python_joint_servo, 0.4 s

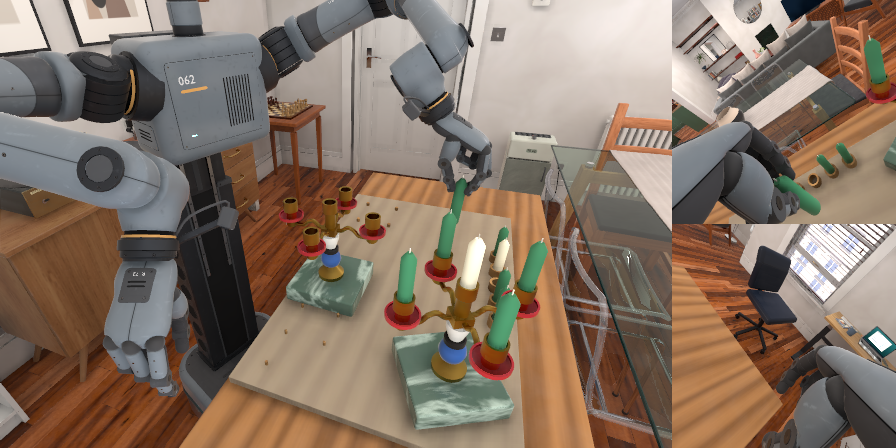R joints 63 94 -69 113 -121 75 -89, 520 -363 182, -1 1 -100, 66 -75 -1, 28, tips 16 16 123, 26 76 125, 6 43 75, -13 40 67. L joints 114 62 -113 92 -100 62 -96, 631 174 265, 2 -1 -100, -89 -46 -1, 12, tips 17 -31 123, 25 -60 125, 6 -59 124, -13 -42 57. Torso joints 742. Base. Camera 869 -441 567, -57 63 -53, 75 67 -1
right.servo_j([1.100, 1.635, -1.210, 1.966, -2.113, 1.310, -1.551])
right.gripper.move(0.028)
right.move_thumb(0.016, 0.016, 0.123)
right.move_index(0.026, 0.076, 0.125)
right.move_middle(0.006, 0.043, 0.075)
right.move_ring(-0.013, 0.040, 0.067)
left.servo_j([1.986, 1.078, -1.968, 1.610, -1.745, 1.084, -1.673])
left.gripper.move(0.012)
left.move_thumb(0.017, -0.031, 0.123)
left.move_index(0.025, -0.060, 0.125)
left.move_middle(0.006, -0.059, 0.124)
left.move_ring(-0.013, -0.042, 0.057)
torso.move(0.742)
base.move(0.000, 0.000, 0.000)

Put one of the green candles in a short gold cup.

right.servo_j([1.099, 1.635, -1.211, 1.966, -2.114, 1.309, -1.551])
right.gripper.move(0.027)
right.move_thumb(0.017, 0.015, 0.123)
right.move_middle(0.006, 0.044, 0.074)
right.move_ring(-0.013, 0.041, 0.066)
left.servo_j([2.148, 1.058, -1.923, 1.766, -1.650, 1.339, -1.424])
left.gripper.move(0.000)
left.move_thumb(0.019, -0.052, 0.115)
left.move_index(0.024, -0.047, 0.120)
left.move_middle(0.006, -0.051, 0.120)
left.move_ring(-0.013, -0.043, 0.057)
